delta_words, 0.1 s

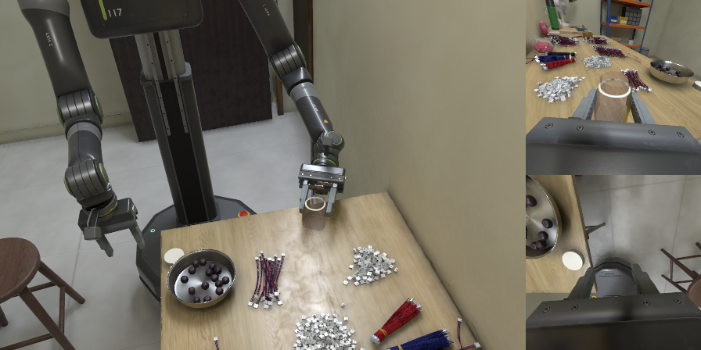R -370 759 724, 9 99 6, -98 10 -17, 62. L 67 770 823, -25 20 -95, -97 -1 26, 54. Camera 1583, -5 62 78, 100 8 0

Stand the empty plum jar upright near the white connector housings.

R left 1 tipaway 0 L right 1 down 17 tipaway 0 close 10
